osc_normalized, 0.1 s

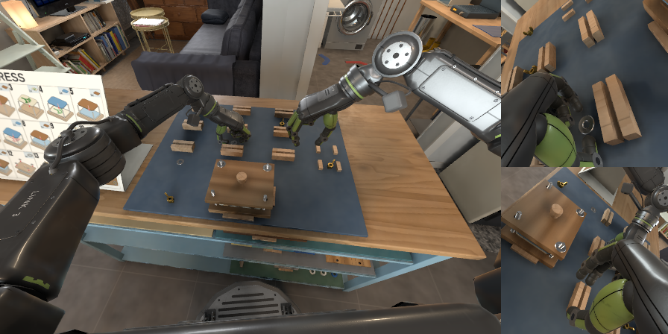R 444 -172 146, 1 0 -100, 18 98 0, 37, tips 16 21 124, 23 73 126, 6 72 125, -10 41 66, -22 39 59. L 590 17 5, -1 -4 -100, 1 100 -4, 20, tips 17 -22 106, 17 -71 108, 6 -43 74, -10 -40 66, -21 -39 59. Base. Head -4 51. Camera 99 -6 481, 63 -4 -78, -7 -100 0

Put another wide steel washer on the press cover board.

[0.000, 0.000, 0.000, 0.000, 0.000, 0.000, 0.24, 0.000, 0.000, 0.000, 0.000, 0.000, 0.000, 0.000, 0.000, 0.000, 0.000, 0.000, 0.000, 0.000, 0.000, 0.000, 0.000, 0.000, -0.006, 0.000, 0.000, 0.000, 0.59, -0.006, -0.001, 0.005, 0.000, 0.000, 0.000, 0.000, 0.000, 0.000, 0.000, 0.000, 0.000, 0.000, 0.000, 0.000, 0.000, 0.000, 0.000, 0.000, 0.000]
